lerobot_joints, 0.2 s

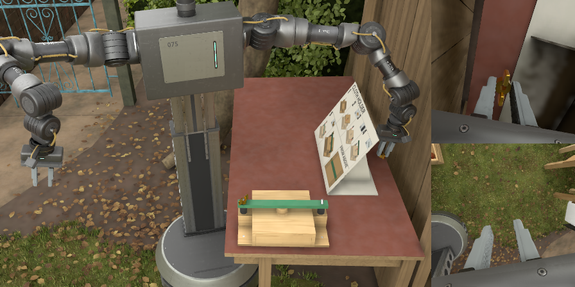R joints 125 62 -133 117 -84 -2 -42, 418 -516 1133, 0 -27 -96, 2 -96 27, 31. L joints 59 83 -110 66 -45 23 67, 252 712 887, -4 -16 -99, -21 -96 17, 21. Torso joints 893. Base. Camera 1477 -125 1968, -80 11 -59, 17 98 -5
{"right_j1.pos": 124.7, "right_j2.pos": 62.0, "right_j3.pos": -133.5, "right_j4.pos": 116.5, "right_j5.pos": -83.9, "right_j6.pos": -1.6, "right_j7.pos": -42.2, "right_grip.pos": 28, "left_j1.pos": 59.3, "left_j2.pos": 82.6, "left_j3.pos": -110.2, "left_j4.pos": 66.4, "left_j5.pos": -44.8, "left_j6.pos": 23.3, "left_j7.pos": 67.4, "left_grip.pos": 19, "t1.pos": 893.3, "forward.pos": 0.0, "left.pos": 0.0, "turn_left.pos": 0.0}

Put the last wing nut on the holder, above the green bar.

{"right_j1.pos": 124.7, "right_j2.pos": 62.0, "right_j3.pos": -133.5, "right_j4.pos": 116.5, "right_j5.pos": -83.9, "right_j6.pos": -1.7, "right_j7.pos": -42.2, "right_grip.pos": 28, "left_j1.pos": 62.7, "left_j2.pos": 79.0, "left_j3.pos": -109.9, "left_j4.pos": 64.1, "left_j5.pos": -48.2, "left_j6.pos": 22.2, "left_j7.pos": 68.1, "left_grip.pos": 0, "t1.pos": 894.0, "forward.pos": 0.1, "left.pos": 0.0, "turn_left.pos": 0.0}
